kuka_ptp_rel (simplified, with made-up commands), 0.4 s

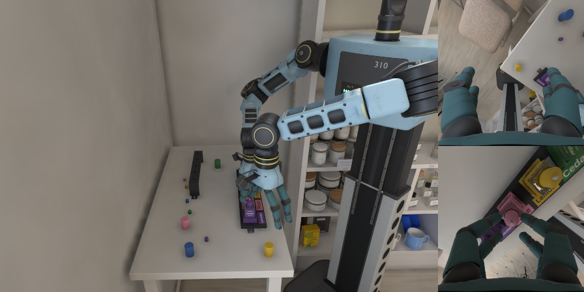R joints 19 53 -51 114 -132 84 44, 358 -230 92, -1 0 -100, -100 -9 1, 30, tips 19 -23 131, 19 23 131, -19 22 131, -19 -23 131. L joints 101 3 -120 68 -68 67 -32, 520 0 243, 0 0 -100, 0 -100 0, 112, tips 19 66 131, 19 -66 131, -19 -66 131, -19 66 131. Torso joints 896. Base. Camera 958 430 741, -51 -73 -46, -81 59 -4

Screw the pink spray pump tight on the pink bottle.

R: PTP_REL {A1 4.74, A2 5.12, A3 -7.44, A4 2.43, A5 1.89, A6 -4.31, A7 -44.45}
R: GRIP(29.5)
